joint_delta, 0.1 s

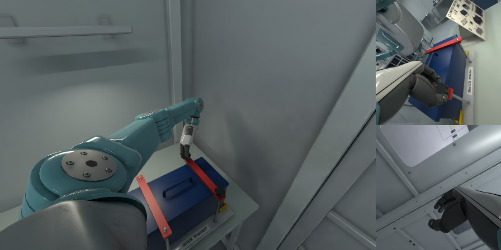R joints -12 30 23 132 16 -57 5, 433 -444 1026, 43 -31 -85, 89 -1 46, 30, tips 15 24 124, 21 69 125, 4 69 125. L joints 63 52 -51 33 83 -116 -156, 386 538 948, 0 0 -100, 70 72 0, 27, tips 14 -25 124, 21 -67 125, 4 -68 125. Torso joints 382. Base. Head 57 33. Camera 94 75 1459, 46 70 -54, 84 -54 0

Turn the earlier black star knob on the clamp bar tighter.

R498500501501501501500500t500500500m500499500 L510505457521509498465485t499469488i499519493m500510497 B500500500
